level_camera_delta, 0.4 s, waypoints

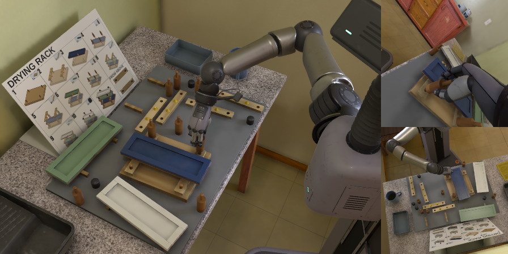R 41 946 776, -1 100 -2, -41 -3 -91, 17, tips 12 23 104, 20 53 105, 5 53 105, -8 36 47. Base. Camera 1055, 1 75 66, 100 -1 0

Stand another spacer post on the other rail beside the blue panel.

R500507499501500499485t503524492i498487496m500489496r500500500 B500500500
